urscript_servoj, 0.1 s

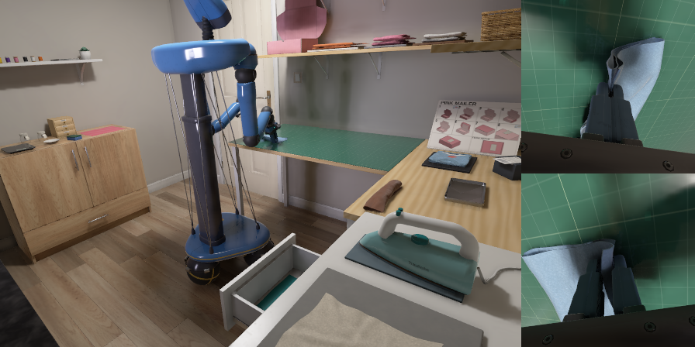R joints -21 -3 119 -7 -99 -68, 447 -106 817, 31 -2 -95, -95 5 -31, 15. L joints -17 0 127 5 -107 -73, 448 87 876, 30 -17 -94, 95 0 31, 3. Torso joints 624. Base. Camera -1195 -1413 1380, 70 62 -36, 65 -76 -6
servoj([-0.3621, -0.0533, 2.0769, -0.1258, -1.7355, -1.1948]) # right
rq_move(214) # right
servoj([-0.2892, -0.0011, 2.2126, 0.0841, -1.8608, -1.2716]) # left
rq_move(247) # left
set_torso([0.624])
set_base([0.000, 0.000, 0.0000])

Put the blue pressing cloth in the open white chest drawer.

servoj([-0.3615, -0.0530, 2.0728, -0.1252, -1.7331, -1.1948]) # right
rq_move(254) # right
servoj([-0.2888, -0.0006, 2.2117, 0.0843, -1.8601, -1.2720]) # left
rq_move(255) # left
set_base([0.000, 0.000, 0.0001])
